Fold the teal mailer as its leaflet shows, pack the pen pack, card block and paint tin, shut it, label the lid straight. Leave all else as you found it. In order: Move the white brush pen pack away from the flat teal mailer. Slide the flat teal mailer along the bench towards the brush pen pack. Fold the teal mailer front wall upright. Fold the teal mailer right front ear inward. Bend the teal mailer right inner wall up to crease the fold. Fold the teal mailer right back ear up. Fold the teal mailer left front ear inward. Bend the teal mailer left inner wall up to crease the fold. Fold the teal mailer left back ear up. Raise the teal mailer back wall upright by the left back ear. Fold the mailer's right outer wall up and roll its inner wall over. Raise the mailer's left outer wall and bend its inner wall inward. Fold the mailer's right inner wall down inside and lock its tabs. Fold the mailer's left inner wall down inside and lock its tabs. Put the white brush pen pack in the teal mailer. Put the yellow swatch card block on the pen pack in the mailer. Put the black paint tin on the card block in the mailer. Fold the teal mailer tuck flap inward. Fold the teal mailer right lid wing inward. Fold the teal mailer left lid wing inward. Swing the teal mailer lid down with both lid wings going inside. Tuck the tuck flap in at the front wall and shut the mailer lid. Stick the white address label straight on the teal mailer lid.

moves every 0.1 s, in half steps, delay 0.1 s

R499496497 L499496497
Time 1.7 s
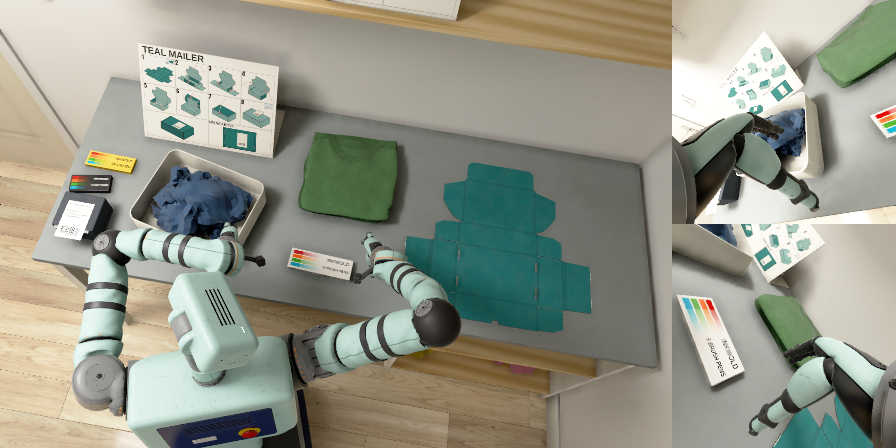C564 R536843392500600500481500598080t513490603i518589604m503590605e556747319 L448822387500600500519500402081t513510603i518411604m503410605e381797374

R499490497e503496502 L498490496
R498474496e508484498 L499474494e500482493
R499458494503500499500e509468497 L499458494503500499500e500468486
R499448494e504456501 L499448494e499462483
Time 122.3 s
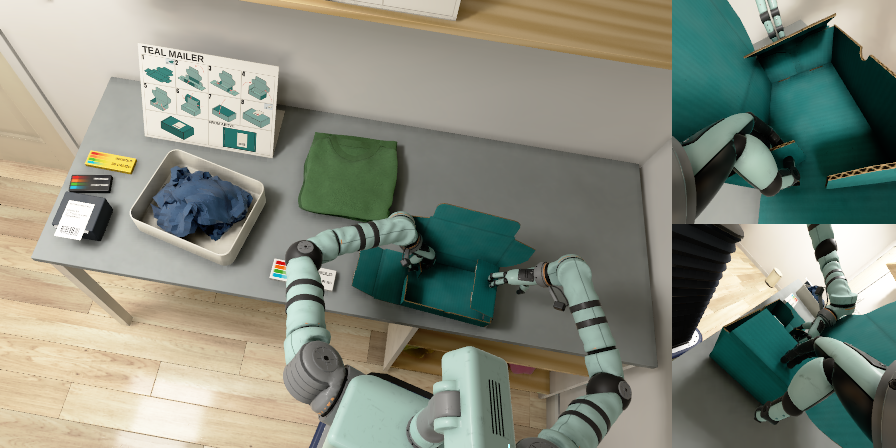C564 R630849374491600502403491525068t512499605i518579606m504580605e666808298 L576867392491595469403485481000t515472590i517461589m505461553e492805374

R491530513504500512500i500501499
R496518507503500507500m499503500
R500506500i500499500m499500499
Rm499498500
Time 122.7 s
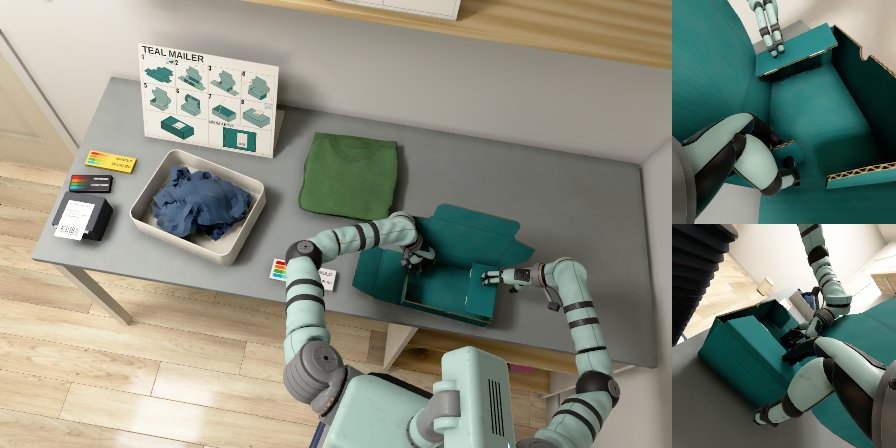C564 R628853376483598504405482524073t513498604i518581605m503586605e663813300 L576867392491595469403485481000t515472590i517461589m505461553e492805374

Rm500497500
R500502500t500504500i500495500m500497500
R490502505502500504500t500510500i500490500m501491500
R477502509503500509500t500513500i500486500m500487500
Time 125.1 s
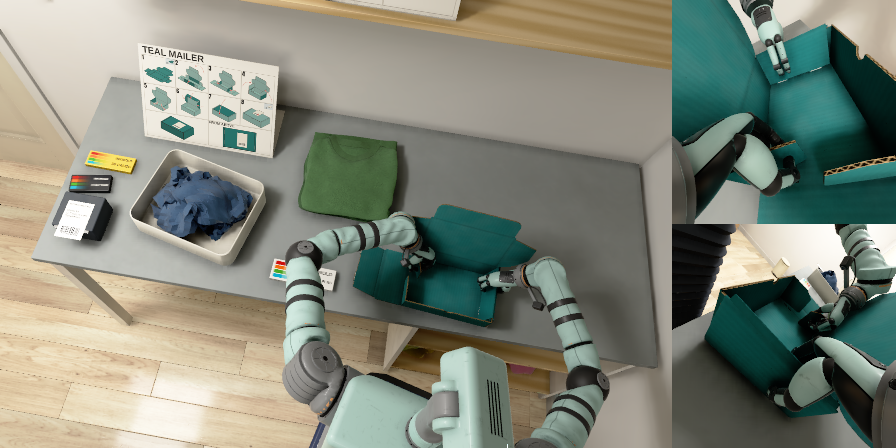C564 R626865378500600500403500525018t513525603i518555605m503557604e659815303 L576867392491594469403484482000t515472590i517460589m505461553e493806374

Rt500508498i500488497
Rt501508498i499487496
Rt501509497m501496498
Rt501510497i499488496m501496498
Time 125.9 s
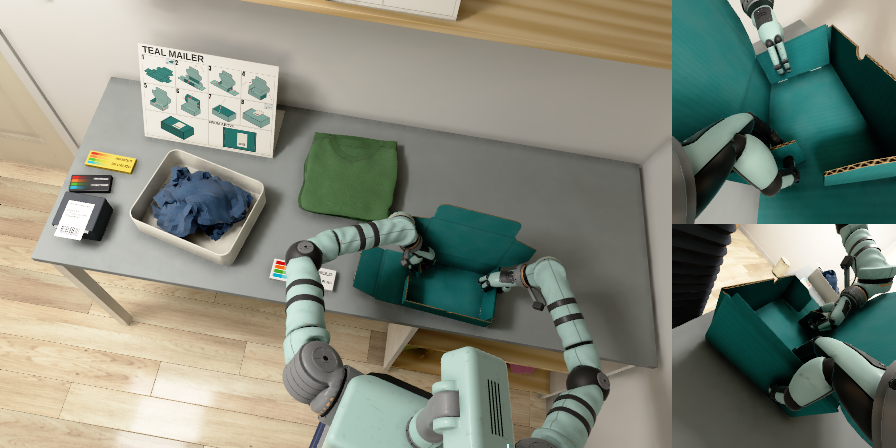C564 R626865378500600500403500525013t514527602i518553605m503554604e659815303 L576867392491594468403484482000t515472590i517460589m505461553e493806374

Rt501514495m500494498
Rt502515495i499484494
Rt502516494
hold
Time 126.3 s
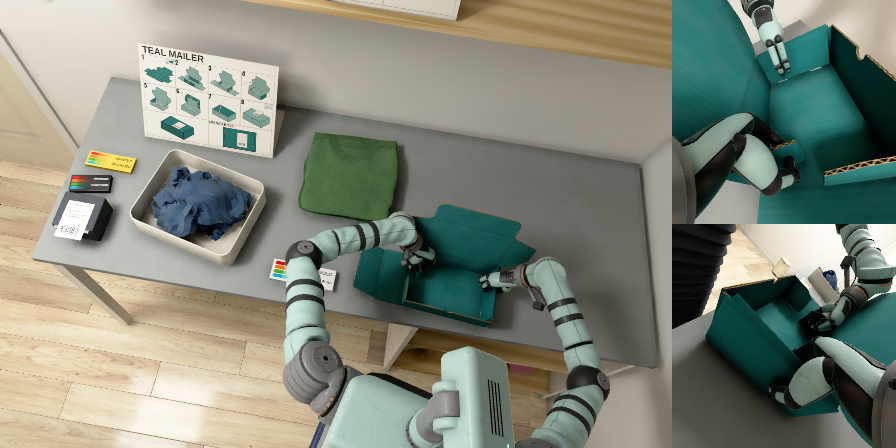C564 R626865378500600500403500525012t513528603i517552605m503553604e659815303 L576867392491594468403484482000t515472590i517460589m505461553e493806374

Rt502518493i500483493m501494497
hold
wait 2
Rt501515494i498485494m500495498 L497508498t502488494i501507496
Rt501511496i498487495m500496498 L497504498t500498499i500501499
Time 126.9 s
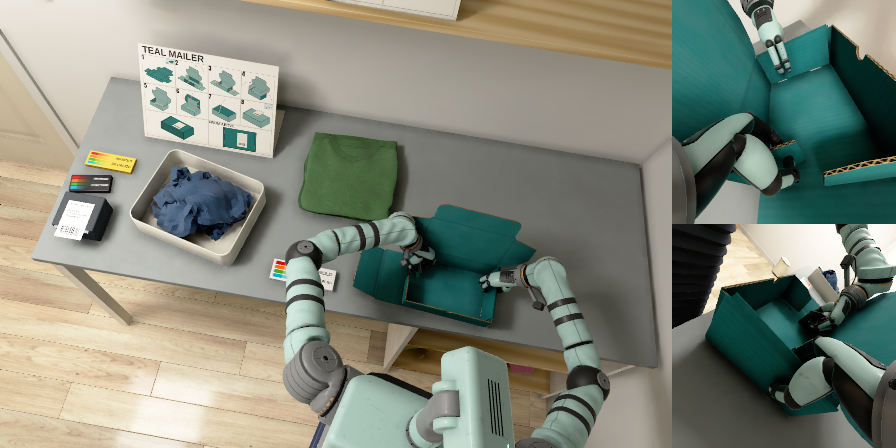C564 R626865378501600500403501525011t514528602i519552605m504553604e659815303 L576867392491594468403484482000t515472590i517460589m505461553e493806374

R502502497t501508497i499489496m500497499 L498500499t500501500i500499500m500500501
Rt501505498i500491497m500498499 L499496497t501501500i500498501m500500501
Rt500504499i500492498m500499500 L499494497t501502500i500498501m500500501
Ri499493498 L498490499t500503500i499497501m500501500e502488504
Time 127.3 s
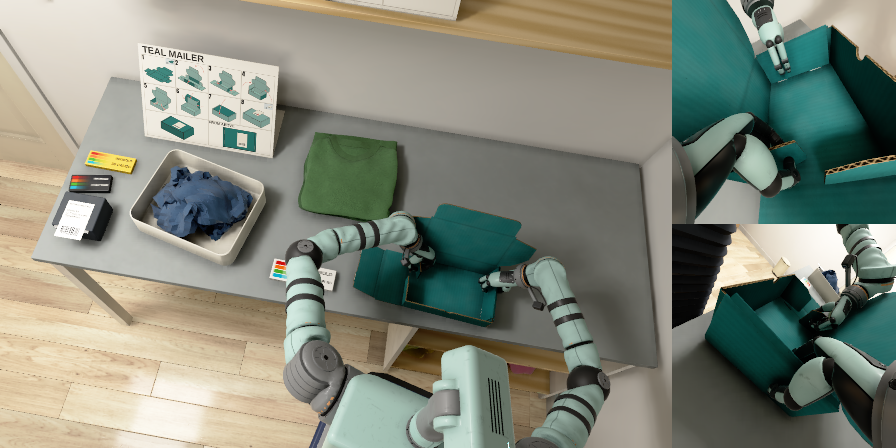C564 R626865378501600500403501525013t514527603i518552605m504553604e659815303 L576866392490594468403484482001t515474591i517460589m505460553e492805374

Rt500504499i499494498 L498464499t499507500i498489501m500502503e497474508
Rt501504499m499500500 L501434498t498512500i497483501m500503506
Ri500495499 L503426495503500499500t497516501i497481501m500501504
L511430490505502496500t499515505i498481500m500501505
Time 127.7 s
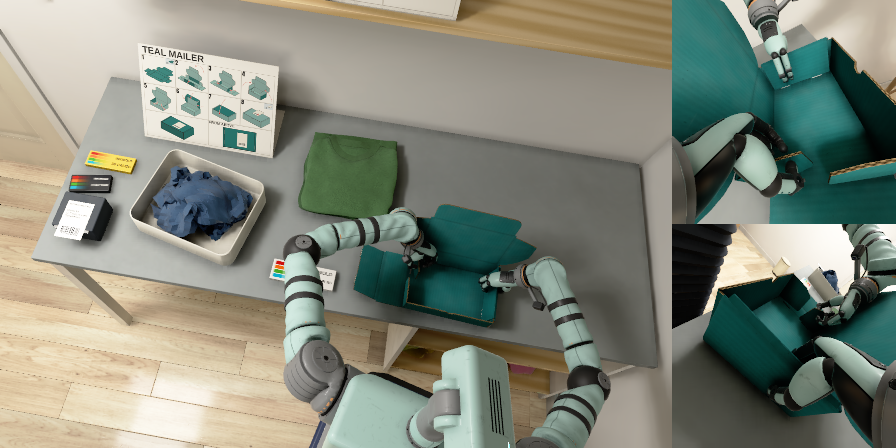C564 R626865378501600500403501525014t513526603i517552605m504553604e659815303 L576859392490594468403484481013t514481591i515449591m505463556e491800376

Rt501503500 L527450477512506489500t499509504m500500504
L543474463521510483500t500502501i499493500
L548488460526510481500t500498497
Rt501504499i500495498 L547494457526510481500t499496496
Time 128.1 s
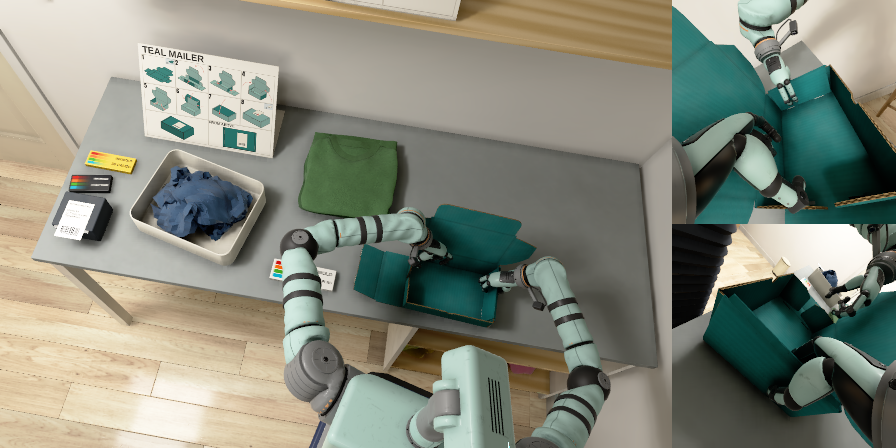C564 R626865378501600500403501525015t513525603i518552605m503554604e659815303 L581848388497597478402493484035t513495595i513431591m505463562e490795377

L548496455525510480500t500498497
L547496457525510480500t500499499
L547496457526512479500
Rt500503499 L547494457526512479500
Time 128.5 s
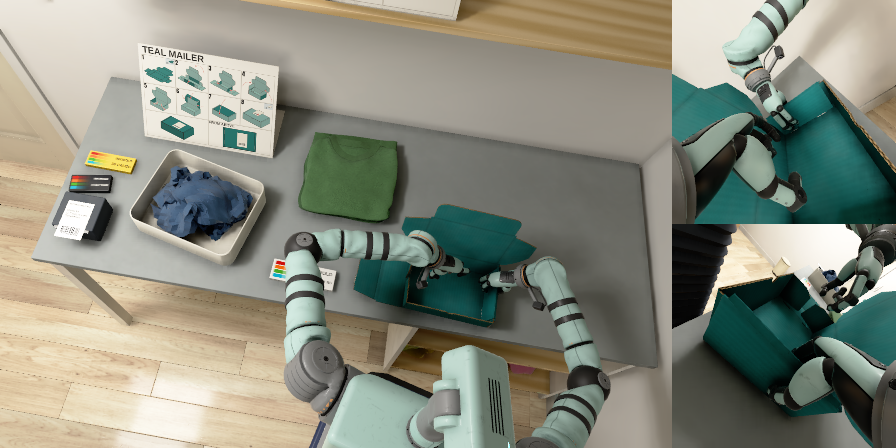C564 R626865378501600500403501525014t514526603i518552605m503554604e659815303 L593847379510599498401510492032t513491591i513430592m505463562e492799376

L547496457526510479500
L550498456526510479500
Rt501506499i500493499m500497500 L557500456525510480500
L564506456524508482500
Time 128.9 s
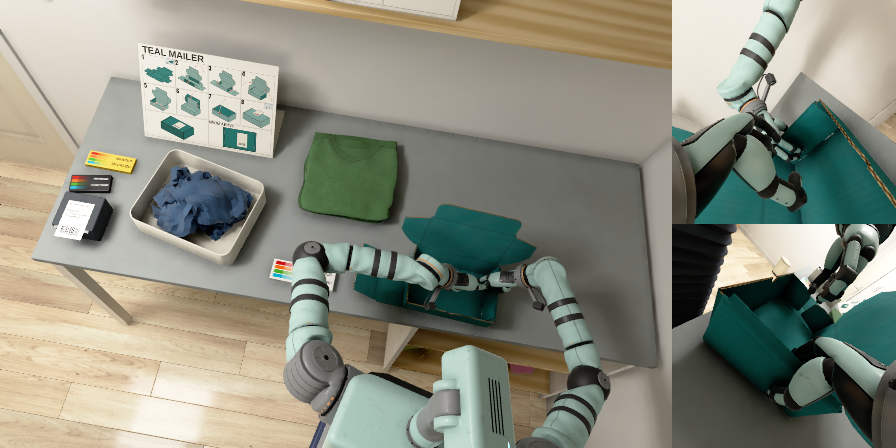C564 R626865378501600500403501525015t513525603i518552605m503554604e659815303 L604847370526595516404526504032t513491591i513430592m505463562e498808373

L569514464518506488500
L571520472509504494500
L554526483
Ri499494498 L533530490501500498500
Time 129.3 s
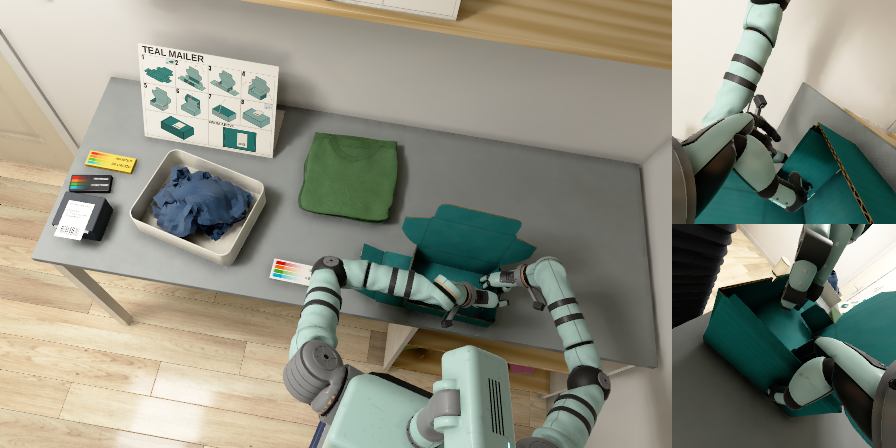C564 R626865378501600500403501525013t514526603i518551605m503552605e659815303 L620850363536590525407534513032t513491591i513430592m505463562e510818368

L513532494
L502528497
L498524499
R501504498 L497522501
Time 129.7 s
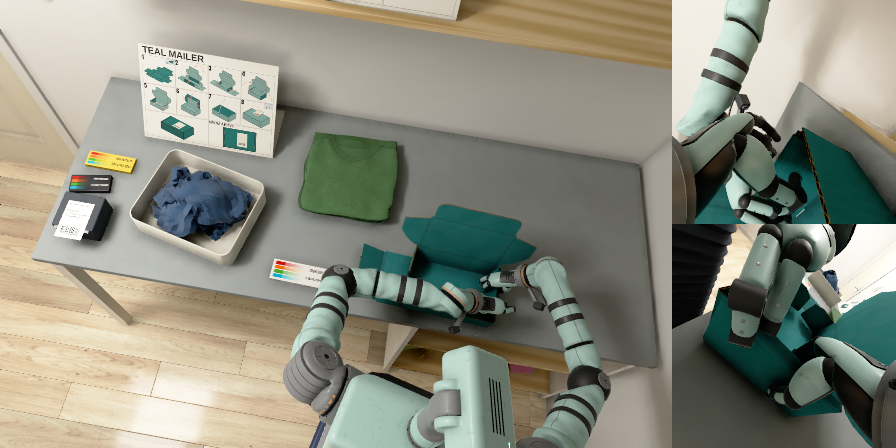C564 R626865378501600500403501525013t514526603i518551605m503552605e659815303 L624857362537589526407534513032t513491591i513430592m505463562e514822365

R501512498 L498520499
R501520498t501508498i500493498m501497499 L500526500m500501502
R501524498 L501526498m500502503
R500522500 Lm500503505
